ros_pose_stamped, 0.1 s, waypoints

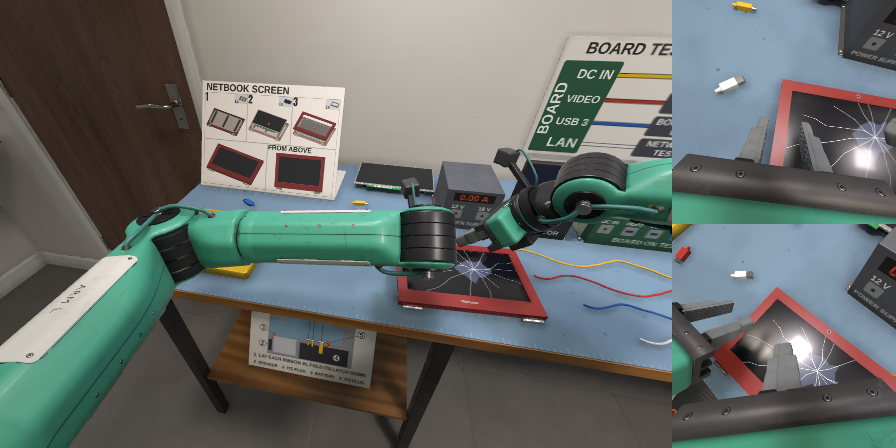R 560 -237 951, 44 41 -80, 68 -73 0, 0. L 567 -134 910, 66 -9 -74, -13 -99 0, 36. Base. Head 0 38. Camera 141 -1 1312, 79 1 -61, 1 -100 0
right_pose: {position: {x: 0.5597, y: -0.2372, z: 0.9506}, orientation: {x: -0.883, y: -0.347, z: -0.293, w: 0.116}}
right_gripper: {position: 0.0000}
left_pose: {position: {x: 0.5670, y: -0.1341, z: 0.9100}, orientation: {x: 0.931, y: -0.061, z: 0.359, w: 0.025}}
left_gripper: {position: 0.0360}
base: {forward: 0.0000, left: 0.0000, turn_left: 0.000}
head: {pan: 0.009, tilt: 0.657}

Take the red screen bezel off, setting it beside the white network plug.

right_pose: {position: {x: 0.5598, y: -0.2373, z: 0.9502}, orientation: {x: -0.882, y: -0.347, z: -0.298, w: 0.114}}
left_pose: {position: {x: 0.5685, y: -0.1351, z: 0.8802}, orientation: {x: 0.931, y: -0.058, z: 0.361, w: 0.019}}
base: {forward: 0.0000, left: -0.0005, turn_left: 0.000}
head: {pan: 0.000, tilt: 0.655}
